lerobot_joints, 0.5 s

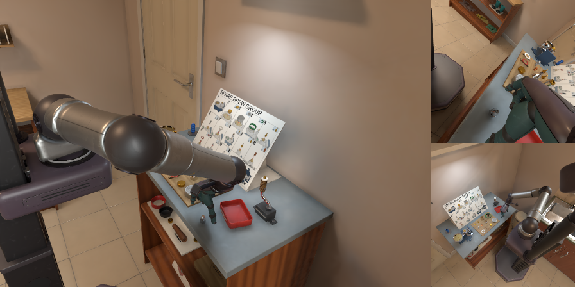R joints 80 78 57 99 -41 57 -102, 387 -171 51, 0 -6 -100, -4 100 -6, 72, tips 15 -12 123, 15 106 124, 6 44 74, -10 40 66, -21 39 60. Torso joints 833. Base. Camera -29 -757 713, 53 69 -49, 81 -58 6
{"j1.pos": 79.6, "j2.pos": 78.2, "j3.pos": 56.9, "j4.pos": 98.7, "j5.pos": -40.6, "j6.pos": 56.6, "j7.pos": -102.5, "grip.pos": 75, "thumb_x.pos": 14.9, "thumb_y.pos": -11.9, "thumb_z.pos": 122.8, "index_x.pos": 15.2, "index_y.pos": 105.9, "index_z.pos": 123.6, "middle_x.pos": 6.2, "middle_y.pos": 43.8, "middle_z.pos": 74.5, "ring_x.pos": -9.5, "ring_y.pos": 40.1, "ring_z.pos": 66.3, "little_x.pos": -21.3, "little_y.pos": 39.1, "little_z.pos": 59.6, "t1.pos": 833.3, "forward.pos": 0.0, "left.pos": 0.0, "turn_left.pos": 0.0}

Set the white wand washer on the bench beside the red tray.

{"j1.pos": 81.4, "j2.pos": 74.1, "j3.pos": 60.8, "j4.pos": 96.6, "j5.pos": -33.0, "j6.pos": 50.2, "j7.pos": -90.5, "grip.pos": 50, "thumb_x.pos": 15.0, "thumb_y.pos": 6.4, "thumb_z.pos": 120.4, "index_x.pos": 15.2, "index_y.pos": 91.7, "index_z.pos": 125.3, "middle_x.pos": 6.1, "middle_y.pos": 44.0, "middle_z.pos": 74.3, "ring_x.pos": -9.6, "ring_y.pos": 40.1, "ring_z.pos": 66.0, "little_x.pos": -21.1, "little_y.pos": 39.2, "little_z.pos": 59.9, "t1.pos": 833.4, "forward.pos": -0.1, "left.pos": 0.0, "turn_left.pos": 0.0}
